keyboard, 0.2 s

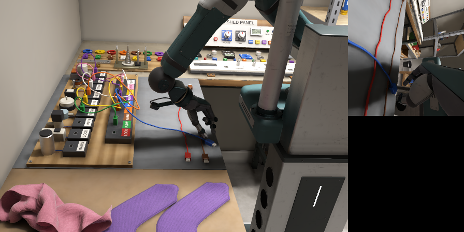R 145 566 909, 44 81 -38, 66 -1 75, 14, tips 15 26 124, 15 67 125, 6 43 74. Base. Camera 608, 3 49 87, 100 -6 0

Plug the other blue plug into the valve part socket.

> a1 f12 w2
